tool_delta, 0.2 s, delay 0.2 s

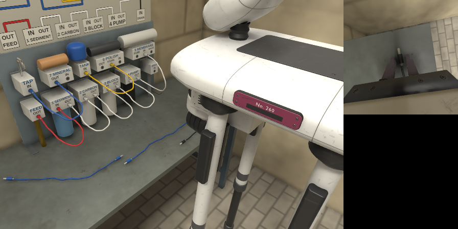R 395 840 1393, 28 90 33, 76 0 -65, 28. Base. Camera 855, 2 55 83, 100 -3 0

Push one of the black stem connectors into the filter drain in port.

R499501503500500500473 B500500500
